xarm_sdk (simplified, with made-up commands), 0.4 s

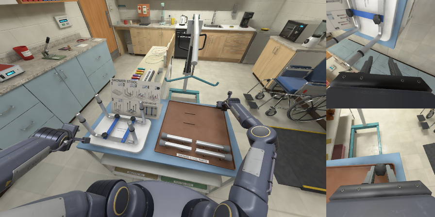R 809 -345 62, 65 -2 -76, -3 -100 0, 31. L 271 517 220, 45 45 -77, -88 7 -47, 45. Base. Camera 52 14 728, 69 12 -71, 18 -98 0
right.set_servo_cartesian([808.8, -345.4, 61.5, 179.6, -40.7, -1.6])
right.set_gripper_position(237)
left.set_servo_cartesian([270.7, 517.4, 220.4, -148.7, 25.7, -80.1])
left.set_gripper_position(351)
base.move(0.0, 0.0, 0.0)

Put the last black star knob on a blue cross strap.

right.set_servo_cartesian([808.8, -345.8, 80.7, 179.6, -40.7, -1.5])
right.set_gripper_position(0)
left.set_servo_cartesian([270.8, 517.2, 220.5, -148.7, 25.6, -80.1])
